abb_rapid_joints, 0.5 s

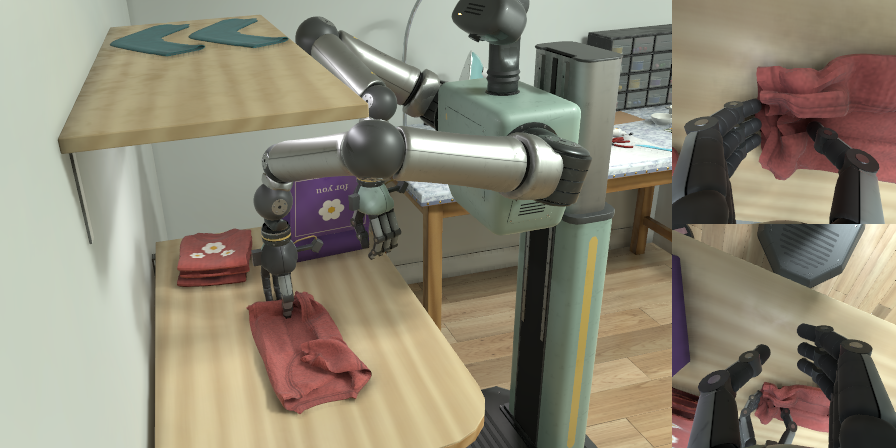R joints 123 15 -102 132 -66 21 94, 332 -26 99, 1 0 -100, -41 91 -1, 30, tips 0 -25 145, 23 23 147, 0 23 146, -23 22 147. L joints 107 8 -114 87 -68 18 82, 544 11 19, 0 -2 -100, -5 100 -2, 51, tips 0 35 145, 23 -33 147, 0 -33 146, -23 -34 147. Torso joints 587. Base. Camera 708 1235 750, -21 -89 -41, -97 25 -5
T_ROB_R: MoveAbsJ [122.8,15.1,-102.3,132.5,-66.2,20.7,94.0], vmax, fine, tool0;
T_ROB_R: g_MoveTo 30.4;
T_ROB_R: Set_thumb [0.0,-24.9,145.0];
T_ROB_R: Set_index [23.0,23.2,146.6];
T_ROB_R: Set_middle [0.0,23.2,146.4];
T_ROB_R: Set_ring [-23.0,22.2,147.0];
T_ROB_L: MoveAbsJ [107.2,8.3,-113.9,87.1,-68.4,18.1,81.6], vmax, fine, tool0;
T_ROB_L: g_MoveTo 51.1;
T_ROB_L: Set_thumb [0.0,35.5,145.1];
T_ROB_L: Set_index [23.0,-33.3,146.8];
T_ROB_L: Set_middle [0.0,-33.3,146.2];
T_ROB_L: Set_ring [-23.0,-34.1,146.7];
Set_torso [586.5];
Set_base [0.0,0.0,0.0];

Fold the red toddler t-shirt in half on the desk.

T_ROB_R: MoveAbsJ [122.8,15.1,-102.4,132.4,-66.2,20.7,93.8], vmax, fine, tool0;
T_ROB_R: g_MoveTo 30.7;
T_ROB_R: Set_thumb [0.0,-24.8,145.1];
T_ROB_R: Set_index [23.0,23.3,146.5];
T_ROB_R: Set_middle [0.0,23.7,146.5];
T_ROB_R: Set_ring [-23.0,21.7,146.5];
T_ROB_L: MoveAbsJ [106.9,8.3,-114.0,87.0,-68.1,18.0,81.4], vmax, fine, tool0;
T_ROB_L: g_MoveTo 40.7;
T_ROB_L: Set_thumb [0.0,30.0,145.1];
T_ROB_L: Set_index [23.0,-27.1,146.8];
T_ROB_L: Set_middle [0.0,-27.5,146.6];
T_ROB_L: Set_ring [-23.0,-27.7,146.8];
